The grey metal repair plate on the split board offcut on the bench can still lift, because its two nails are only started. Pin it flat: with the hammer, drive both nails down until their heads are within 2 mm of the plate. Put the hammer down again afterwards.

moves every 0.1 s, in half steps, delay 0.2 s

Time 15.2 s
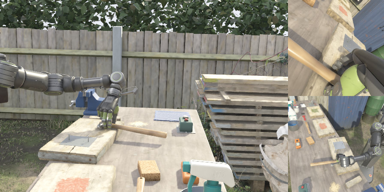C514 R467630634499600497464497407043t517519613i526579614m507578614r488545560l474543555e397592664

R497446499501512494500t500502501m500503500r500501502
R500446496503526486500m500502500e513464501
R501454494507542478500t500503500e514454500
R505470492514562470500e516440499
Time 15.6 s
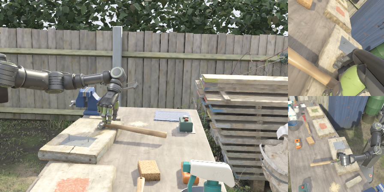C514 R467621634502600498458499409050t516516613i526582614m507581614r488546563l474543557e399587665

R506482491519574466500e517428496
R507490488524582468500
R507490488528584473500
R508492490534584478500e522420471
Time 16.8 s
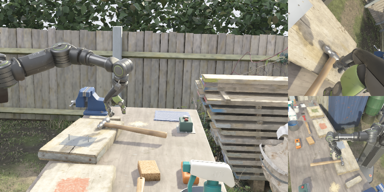C514 R475614628536592515422520560048t516518613i526582614m507582614r488546564l474543557e414553639

R512500490541574540500
R512500490537572543500
R512500490536572544500
R512504490530572543500
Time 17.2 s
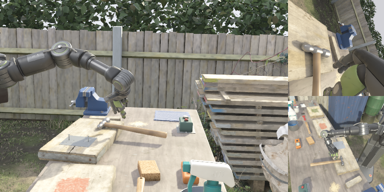C514 R478614627523594527457485589048t516518613i526582614m507582614r488546564l474543557e418553627

R512510492525570539500
R507516496518556531500
R503522498511540521500
R501526497505522511500
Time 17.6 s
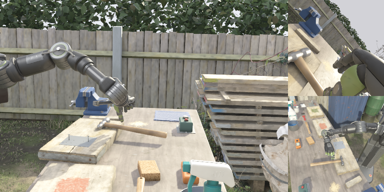C514 R481616625511591540520459589048t516518613i526582614m507582614r488546564l474543557e418552622

R499522498502508503500
R497512499
R498504501500500500500
hold
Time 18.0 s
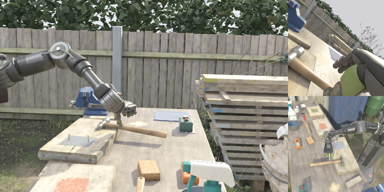C514 R482621624510590542536457583048t516518613i526582614m507582614r488546564l474543557e418553621

hold
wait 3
R499498503
hold
R498498501
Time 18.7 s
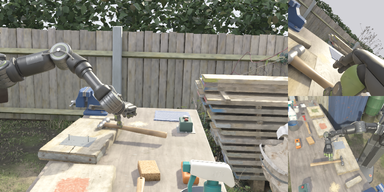C514 R482621624510590542536457583048t516518613i526582614m507582614r488546564l474543557e418553621

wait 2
Ri500501500
Rt500496500i500505499m500502500r500499503l500500501
Rt500490501i500511498m500508501r500498519l500499509
Rt500484501i499515497m500515501r499513540l499506528
Rt500484500i499516496m499517500r499543543l497530537
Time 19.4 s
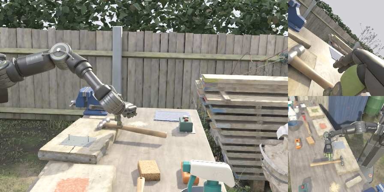C514 R482621624510590542536457583054t516514613i526585613m507585615r488544570l474543560e418553621

Rm499512499r500556525l494551524
Rr502542506l496544506
Rr502520497l500523496
Rl502509495
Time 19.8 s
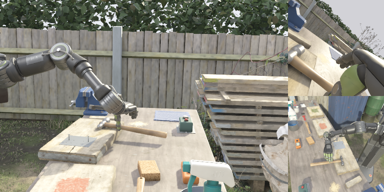C514 R482621624510590542536457583083t516499614i525598610m506601615r487590613l470581598e418553621

Rt500501500i500499500r500501500
R498500501t500506501i500497501m500498500
R499502503500498500500t500503500m500496500r500498500l500501499
R502504503500496500500t500509501i500496501m500497500
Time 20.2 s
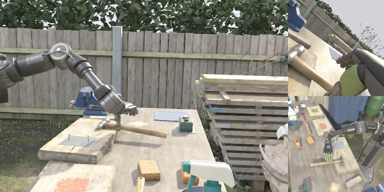C514 R482621624510590542536457583083t516500614i525596611m506602615r489600611l472594593e418553621

R502506503500496500500t500498499i500499500m500500499r500497500l500499501
R502506503500496500500t500501499i500499500m500496499r500497500
R502506506500496500500t500500499i500498501m500495500r500494500l500498501
R502506506499496498500t500503499i501500500m500494500
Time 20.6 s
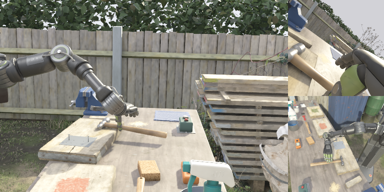C514 R483622625508590542534458584076t516504614i524594612m506599614r489596611l472592594e419555621

R502506503499496498500t500505500i500497501m500494500r500494500l500497501
R502504503500496500500t500506500i500499500m500494500l500497501
R502506503500496500500t500506500i500495501m500494500r500495500
R502506506500496500500t500505500i500495501m500494500
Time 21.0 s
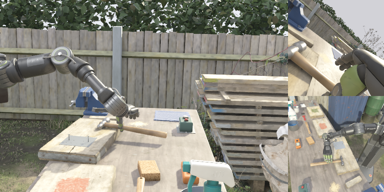C514 R484624626508590542531458585068t516507613i525592612m506591614r489589611l472589595e420557620

R502508506500496500500t500505500i500494501m500495500r500495500l500497501
R502510506500496500500t500505500i500495500m500496500l500495502
R502516506t500504500i500496500
R500520512t500504500i500499500l501500500
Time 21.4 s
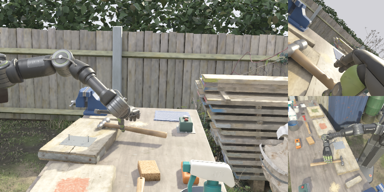C514 R485626627506590542528458586053t516514613i525583614m506584614r489583611l472586596e420561619

R500526514t501514498i500495501m500496500l500499500
R499530517t500501500i500502500m500499500l500499500
R500528514t500504500i500501500m500499500
R500520512t499495501m500501500
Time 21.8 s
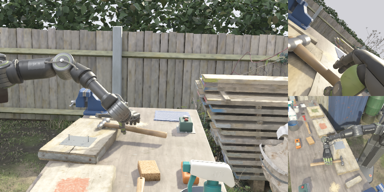C514 R485632629505590543528458586041t517523612i525580614m506581614r489583611l472582598e421564619

R500512507
hold
Rt500498500
hold
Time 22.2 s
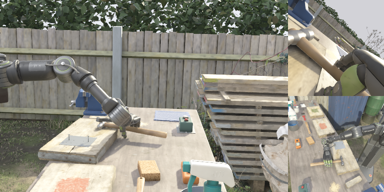C514 R485635631505590543528458586047t516519613i525582614m506582614r489583611l472580598e421567619

hold
Rt500505500i500498500m500496500r500495500l500495501
hold
Rt500505500m500495500r500495500l500495501
Rt500505500i500499500m501496500r500495500l500495501
Rt500504500m501496500r500495500l500495500
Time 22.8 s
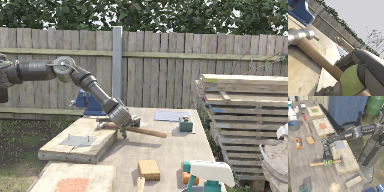C514 R485635631506590543528458586042t516521613i525581614m506579614r489579611l472576599e421567619

Rt500504500m500496500r500495500
Rt500504500i500504500m500496500r500495500l500498500
Rt500504500m500496500r500496500l500501500
Rt500505500m500496500r500496500
